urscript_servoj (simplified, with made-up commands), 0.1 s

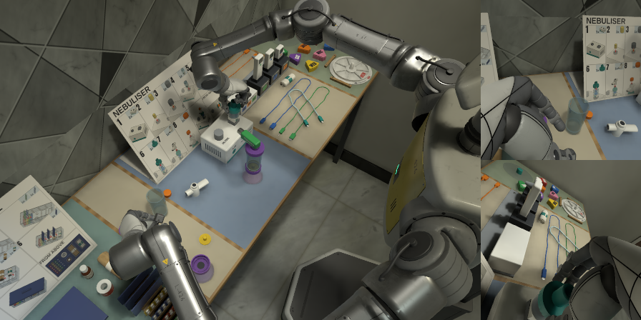R joints 85 42 -97 60 -89 105 -25, 652 -281 989, -2 1 -100, -55 -83 0, 41, tips 14 21 134, 26 78 135, 7 78 135, -12 47 60. L joints 42 57 -38 99 84 -55 37, 679 221 1012, -25 -56 -79, -96 25 12, 14, tips 15 -29 134, 16 -73 135, 7 -47 80, -11 -43 71. Torso joints 802. Base. Camera 331 572 1915, 19 -56 -81, -94 -35 2
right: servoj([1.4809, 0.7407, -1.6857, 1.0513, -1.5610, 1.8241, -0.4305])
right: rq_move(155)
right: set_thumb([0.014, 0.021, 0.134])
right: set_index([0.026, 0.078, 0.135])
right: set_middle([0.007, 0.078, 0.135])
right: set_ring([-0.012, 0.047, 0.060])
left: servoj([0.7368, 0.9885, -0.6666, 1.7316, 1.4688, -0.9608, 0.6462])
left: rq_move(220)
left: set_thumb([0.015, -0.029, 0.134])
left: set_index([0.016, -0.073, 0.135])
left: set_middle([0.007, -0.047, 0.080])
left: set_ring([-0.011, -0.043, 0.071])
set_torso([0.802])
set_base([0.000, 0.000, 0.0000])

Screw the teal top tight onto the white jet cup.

right: servoj([1.4776, 0.7386, -1.6864, 1.0453, -1.5597, 1.8249, -0.4345])
right: rq_move(190)
right: set_thumb([0.015, 0.036, 0.131])
right: set_index([0.025, 0.071, 0.134])
right: set_middle([0.007, 0.071, 0.133])
left: set_thumb([0.016, -0.029, 0.134])
left: set_index([0.016, -0.072, 0.135])
set_base([0.000, 0.000, -0.0002])
